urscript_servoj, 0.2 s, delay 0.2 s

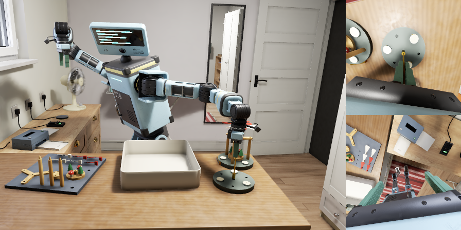R joints 138 28 -77 89 -60 115 -109, 412 -132 490, 0 0 -100, 0 -100 0, 110. L joints 109 132 -96 62 92 -85 -125, -91 817 150, 0 0 -100, 82 58 0, 4. Torso joints 472. Base. Camera 864 1630 666, -56 -78 -27, -82 58 3
servoj([2.4128, 0.4855, -1.3525, 1.5601, -1.0553, 2.0072, -1.8983]) # right
rq_move(0) # right
servoj([1.9012, 2.3103, -1.6793, 1.0750, 1.6056, -1.4808, -2.1891]) # left
rq_move(245) # left
set_torso([0.472])
set_base([0.000, 0.000, 0.0000])

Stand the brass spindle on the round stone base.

servoj([1.9189, 2.3100, -1.7041, 1.0735, 1.6010, -1.4641, -2.1897]) # left
rq_move(255) # left
set_base([0.000, 0.000, 0.0001])
